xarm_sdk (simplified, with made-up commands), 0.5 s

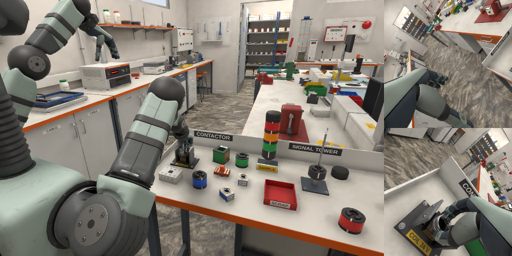R 625 -59 58, 0 0 -100, 100 8 0, 29, tips 12 18 104, 20 60 106, 6 59 106, -8 34 55. L 525 201 462, 0 0 -100, -100 0 0, 81, tips 13 10 103, 18 -89 104, 3 -89 105, -11 -90 102. Base. Camera -110 -464 521, 83 41 -39, 43 -90 -3
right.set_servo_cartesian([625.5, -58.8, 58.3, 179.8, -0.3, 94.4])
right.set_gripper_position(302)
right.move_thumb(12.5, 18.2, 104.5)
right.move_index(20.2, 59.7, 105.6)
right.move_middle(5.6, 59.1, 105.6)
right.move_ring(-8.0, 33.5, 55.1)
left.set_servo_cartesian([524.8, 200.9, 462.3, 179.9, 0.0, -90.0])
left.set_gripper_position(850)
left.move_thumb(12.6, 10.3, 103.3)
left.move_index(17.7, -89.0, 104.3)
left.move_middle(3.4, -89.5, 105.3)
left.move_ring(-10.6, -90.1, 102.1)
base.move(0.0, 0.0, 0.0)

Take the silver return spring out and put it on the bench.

right.set_servo_cartesian([624.9, -61.5, 94.6, 179.8, -0.3, 94.4])
right.set_gripper_position(133)
right.move_thumb(13.6, 26.8, 102.8)
right.move_index(19.2, 54.6, 104.4)
right.move_middle(5.5, 55.6, 104.2)
right.move_ring(-8.0, 33.6, 50.6)
left.set_servo_cartesian([524.8, 201.0, 462.4, 179.9, 0.0, -90.0])
base.move(0.0, 0.1, 0.0)
